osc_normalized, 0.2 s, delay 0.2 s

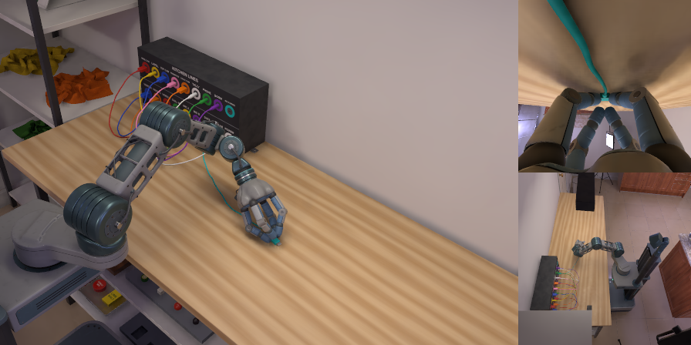R 512 -370 27, -18 -77 -61, 58 -59 56, 14, tips 0 -21 158, 22 0 157, 0 12 154, -12 0 154. Base. Camera -324 -940 1026, 63 48 -62, 64 -77 5

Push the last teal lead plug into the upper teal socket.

[0.006, 0.005, 0.024, 0.000, 0.000, 0.000, 1.00, 0.000, 0.000, 0.000, 0.000, 0.000, 0.000, 0.000, 0.000, 0.000, 0.000, 0.000, 0.000, 0.000, 0.000, 0.000]
